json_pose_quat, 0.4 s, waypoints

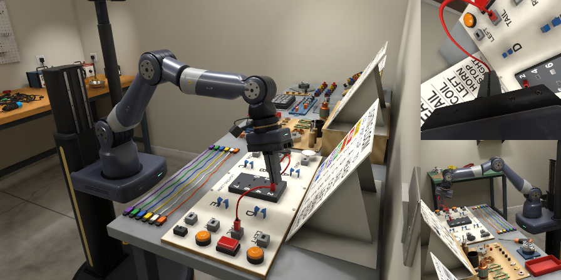R 723 -117 127, 27 -21 -94, -89 33 -32, 2. Base. Camera 924 -781 511, -46 81 -37, 88 48 -6
{"arm": {"position": [0.723, -0.117, 0.127], "rotation": [0.053, -0.557, 0.812, -0.163], "gripper": 0.002}, "base": [0.000, 0.000, 0.000]}

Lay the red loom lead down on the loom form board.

{"arm": {"position": [0.700, -0.111, 0.075], "rotation": [0.030, -0.517, 0.853, -0.067], "gripper": 0.000}}
